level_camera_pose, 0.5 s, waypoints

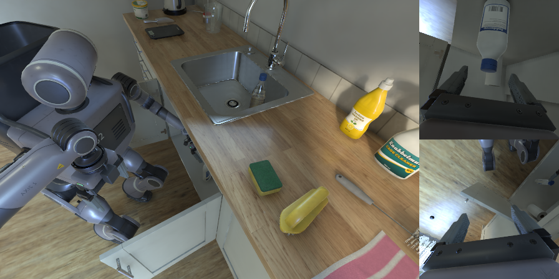R -253 505 259, 0 100 -1, 33 1 95, 94. L -2 1042 774, 59 65 -47, 63 -1 78, 91. Camera 1445, 2 75 66, 100 -2 0
R437626315500600499533501595094 L499760444559565453563499578091

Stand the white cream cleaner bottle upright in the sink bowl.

L504767438560565453562499578066
